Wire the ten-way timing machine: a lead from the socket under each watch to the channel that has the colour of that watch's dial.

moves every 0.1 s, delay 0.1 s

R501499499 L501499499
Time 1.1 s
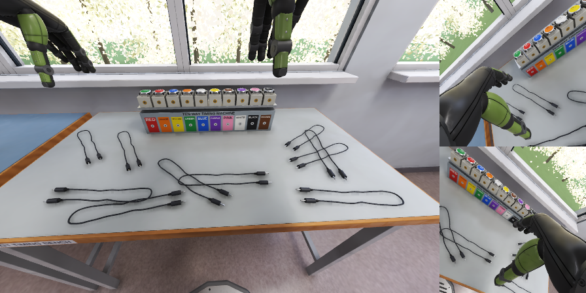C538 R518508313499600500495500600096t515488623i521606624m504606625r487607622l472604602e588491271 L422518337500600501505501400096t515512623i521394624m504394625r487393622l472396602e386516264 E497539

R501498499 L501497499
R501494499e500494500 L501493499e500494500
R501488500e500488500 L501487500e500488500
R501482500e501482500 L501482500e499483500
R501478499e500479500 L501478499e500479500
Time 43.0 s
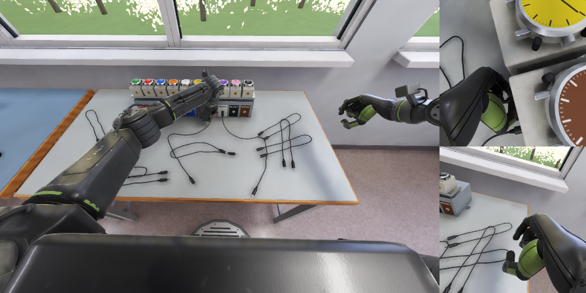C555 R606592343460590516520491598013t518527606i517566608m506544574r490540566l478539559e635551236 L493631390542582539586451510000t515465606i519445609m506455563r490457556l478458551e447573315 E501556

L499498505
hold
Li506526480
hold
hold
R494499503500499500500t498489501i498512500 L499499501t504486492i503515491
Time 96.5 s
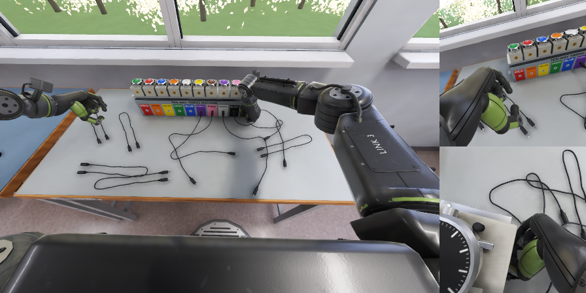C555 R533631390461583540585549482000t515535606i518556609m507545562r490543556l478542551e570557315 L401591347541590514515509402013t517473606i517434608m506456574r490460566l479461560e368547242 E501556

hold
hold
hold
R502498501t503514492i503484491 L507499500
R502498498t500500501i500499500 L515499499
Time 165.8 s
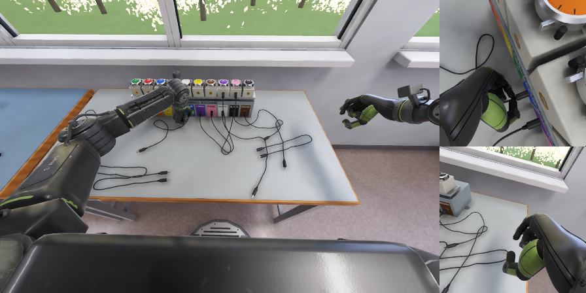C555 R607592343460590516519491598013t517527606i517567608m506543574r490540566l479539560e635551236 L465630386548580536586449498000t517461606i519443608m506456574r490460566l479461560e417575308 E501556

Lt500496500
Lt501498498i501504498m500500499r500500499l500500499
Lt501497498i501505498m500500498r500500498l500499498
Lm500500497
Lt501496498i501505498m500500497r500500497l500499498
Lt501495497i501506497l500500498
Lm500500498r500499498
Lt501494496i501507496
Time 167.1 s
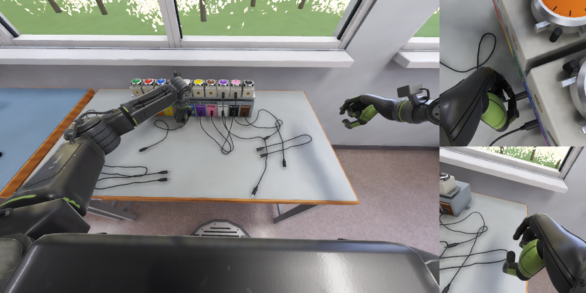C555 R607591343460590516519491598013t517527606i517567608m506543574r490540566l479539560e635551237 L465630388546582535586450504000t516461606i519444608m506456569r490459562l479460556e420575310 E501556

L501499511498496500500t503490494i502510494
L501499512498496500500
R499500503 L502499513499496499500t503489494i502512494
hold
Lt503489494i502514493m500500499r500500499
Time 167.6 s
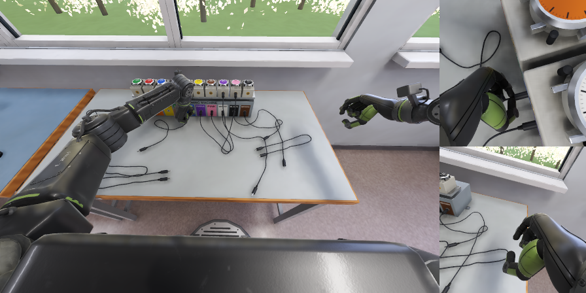C555 R607591344460590516519491598013t517527606i517567608m506543574r490540566l479539560e635551238 L466631388543583535586450513000t517460605i521443607m506456569r490459561l478460555e424575313 E501556

L501497515t502487493
L501496514502501500500
Lt504487492i501514494m500500499l500499499
hold
Lt505486491i502515493r499499499
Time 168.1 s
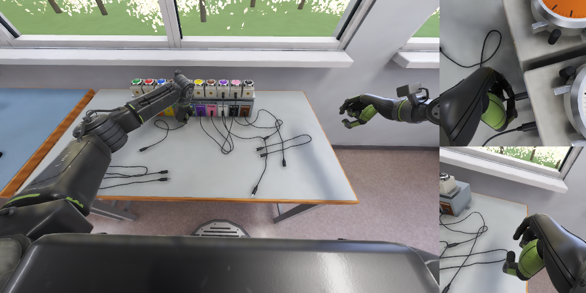C555 R607591344460590516519491598013t517527606i517567608m506543574r490540566l479539560e635551238 L465631388542583535586451513000t514459605i519444606m507456567r490459560l478460554e424575312 E501556

hold
Lt506485490i503516492m500500499
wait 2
L502497512500499499500t506483489i503517491r500500499l501500499
L502497513499497499500
L502498513499497499500t507483488i504518490m500499499
L502498513499497500500
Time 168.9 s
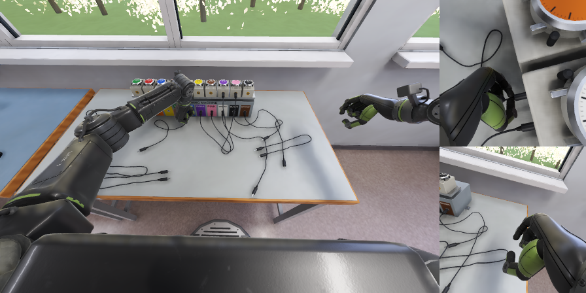C555 R607591344460590516519491598013t517527606i517567608m506543574r490540566l479539560e635551238 L466631388542584535586451516000t514459605i519444606m507456566r490458559l478459553e426575313 E501556

L502498514499497500500t507482487i504519489r500499499
L502498513499497499500
L501498513500498499500t507481486i504520488m500500499l500499499
L501498514
Lt507480485i504521487r500500499
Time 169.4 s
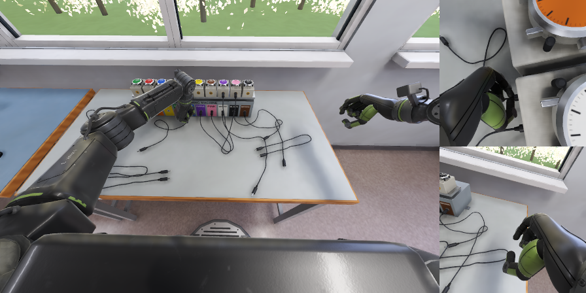C555 R607591344460590516519491598013t517527606i517567608m506543574r490540566l479539560e635551238 L466631389539585534584452523000t514458605i519444606m507455565r490458558l478459553e429574314 E501556

hold
L501498513i505522486m500500499
Lt508479484l500500499
hold
Lt508478483i505523485r500499499
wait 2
L501497513
L500495513
hold
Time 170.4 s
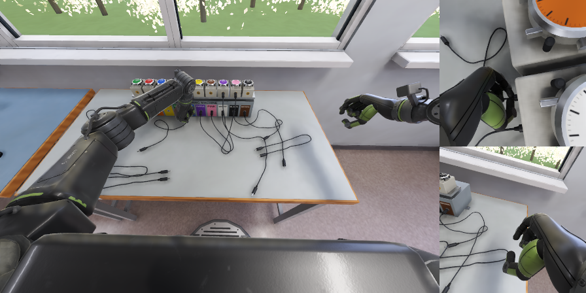C555 R607591344460590516519491598013t517527606i517567608m506543574r490540566l479539560e635551239 L466631389539585534584452524000t513458605i519444606m507455564r490457556l478458551e429574314 E501556

L502497513t508478482i505524484m500500499r500500499
L501498514
L500500515
L499500515
L497498515
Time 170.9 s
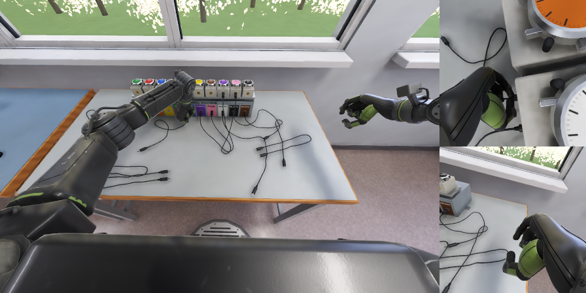C555 R607591344460590517519491598013t517527606i517567608m506543574r490540566l479539560e635551239 L466631389539585534584452524000t513458605i519443606m507455563r490457556l478458551e429574315 E501556

L497497515
L499495515
hold
L500497515
L500498514
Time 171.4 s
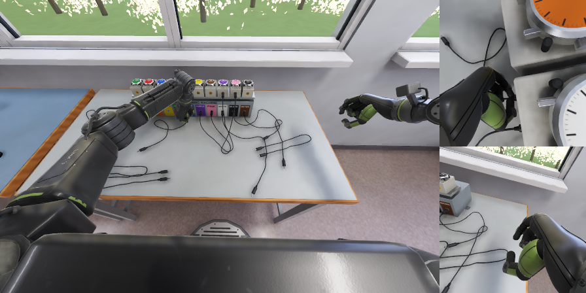C555 R607591344460590516519491598013t517527606i517567608m506543574r490540566l479539560e635551239 L465631389539585534584452524000t513457605i519443606m507455563r490457556l478458551e429574314 E501556

hold
hold
hold
L499501506500500500500
L499499510501501500500
L500498513
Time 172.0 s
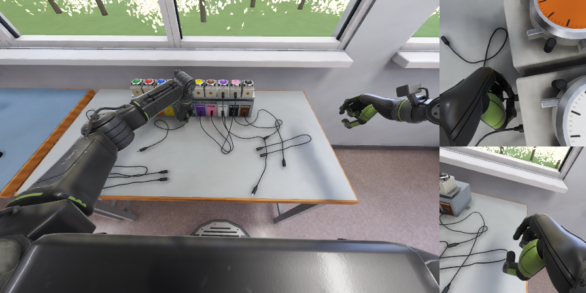C555 R607591344460590516519491598013t517527606i517567608m506543574r490540566l479539560e635551238 L465631388539585534584452524000t513458605i519444606m507455563r490457556l478458551e429574314 E501556

L499500501500500500500
hold
Lt508477481i505524482
hold
hold
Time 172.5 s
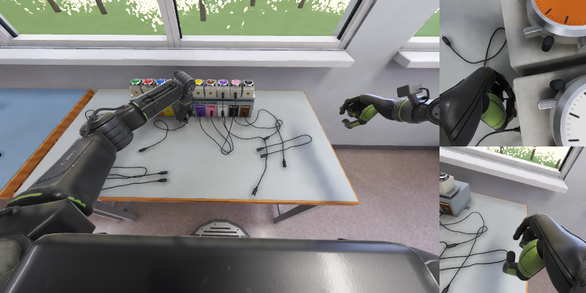C555 R607592343460590516519491598013t517527606i517567608m506543574r490540566l479539560e635551236 L465631387539586533584452525000t513458605i519445607m507455563r490457556l478458551e428574312 E501556

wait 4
L500500501
hold
L499500500
hold
L499500499
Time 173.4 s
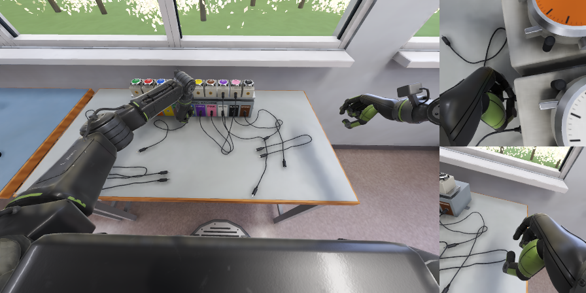C555 R607592343460590516519491598013t517527606i517567608m506543574r490540566l479539560e635551236 L465631387539586534584452524000t513458605i519445607m507455563r490457556l478458551e428575312 E501556

hold
hold
L500499498
hold
hold
L500499497
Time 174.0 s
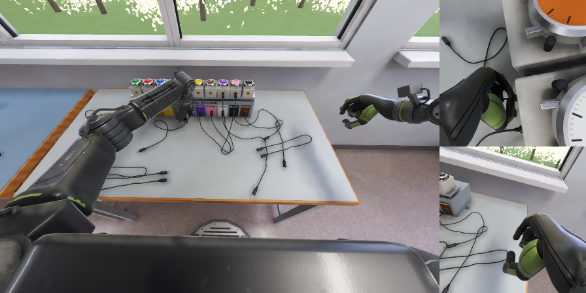C555 R607592343460590516519491598013t517527606i517567608m506543574r490540566l479539560e635551236 L465631386539586534584452524000t514458606i519445607m507455563r490457556l478458551e427575312 E501556

hold
hold
L499499496
hold
hold
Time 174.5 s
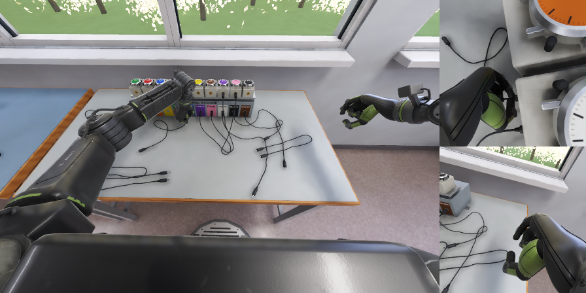C555 R607592342460590516519491598013t517527606i517567608m506543574r490540566l479539560e635551235 L465631386539586534584452524000t514458606i519445607m507455563r490457556l478458551e427575311 E501556

L500499497i505523482
L500499498t506485489i503515489m500500503r500501502l501500501
Lt504502497i500500497m500501506r500502506l501501503
L499499498501500500500t503513500i498490500m500503509r500501506l501502505
L498497497502501500500t503514501i498487501m500501508r500501505
L497495496503503500500t503514502i498487502
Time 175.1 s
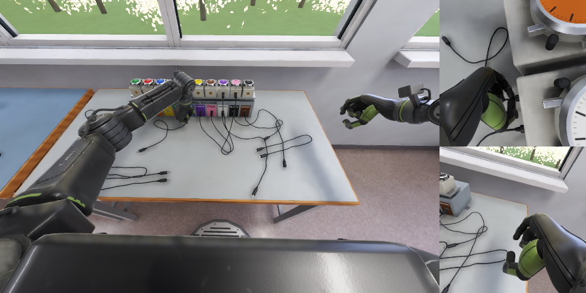C555 R607592342460590516519491598013t517527606i517567608m506543574r490540566l479539560e635551235 L465631386539586534584452524000t516462605i519444605m507457568r490459561l479460554e427575311 E501556

L495493493505507500500t501505501i499495501m499499503r500500502l500500502
L494490489506510500500i500500501r500500502l500500502
L493485485507512500500t499498500i500502500r500500502
L493480481507514499500r500500502l500500502
L493475476505514499500r500501501
